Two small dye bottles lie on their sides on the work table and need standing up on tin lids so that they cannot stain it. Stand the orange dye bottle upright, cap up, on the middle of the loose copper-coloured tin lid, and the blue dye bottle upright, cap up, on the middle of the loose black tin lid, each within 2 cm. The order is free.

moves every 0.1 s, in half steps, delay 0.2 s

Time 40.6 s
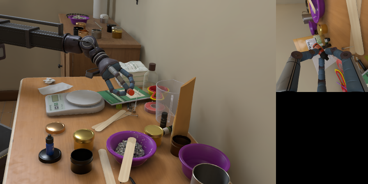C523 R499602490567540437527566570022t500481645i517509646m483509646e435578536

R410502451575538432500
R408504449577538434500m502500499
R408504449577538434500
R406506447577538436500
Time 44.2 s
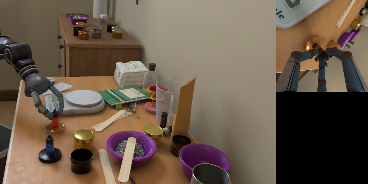C523 R443618458561565455551424460022t500481645i517509646m483509646e385578501

Rt500484502i512508501m488508501
Rt500478501i518511501m481512500
Rt500481500i517510500m482511500
Ri511507500
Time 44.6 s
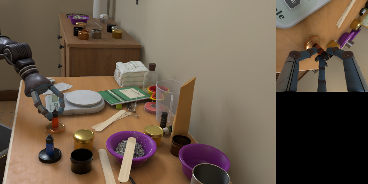C523 R443618458561565455551424460037t500472647i523513646m478513647e385578501

Rm495503500
hold
hold
hold
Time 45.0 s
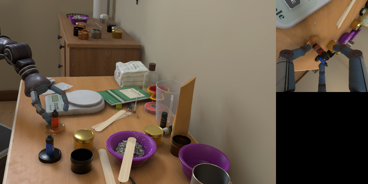C523 R443618458561565455551424460069t500457646i537522647m463521647e385578501

R500498500
R498496500500500498500
R496494502498500498500
R492488507496500494500
R487480511493500490500
R477468518489500485500
R466456527484500479500
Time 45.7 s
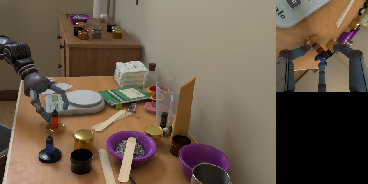C523 R442617458562563454550422462069t500457646i537522647m463521647e384578501

R456448533482500475500
R451446538480500475500
R454450534482500479500
R462460529487500483500
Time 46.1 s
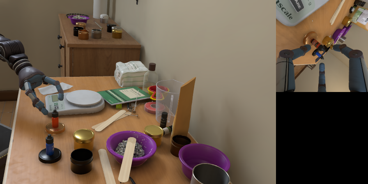C523 R437610462569552449541414468069t500457646i537522647m463521647e376578507

R473474520491500489500
R485484511
hold
hold
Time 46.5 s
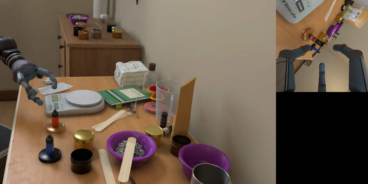C523 R431603467573542446533409474069t500457646i537522647m463521647e367578514

hold
hold
R500500500
hold
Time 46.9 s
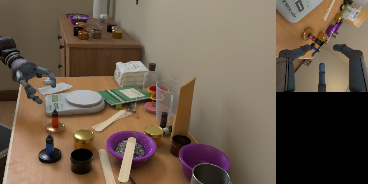C523 R431603467573541446532409475069t500457646i537522647m463521647e366578515

hold
hold
hold
hold
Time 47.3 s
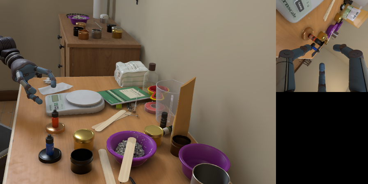C523 R431603467573541446532409475069t500457646i537522647m463521647e366578515

done
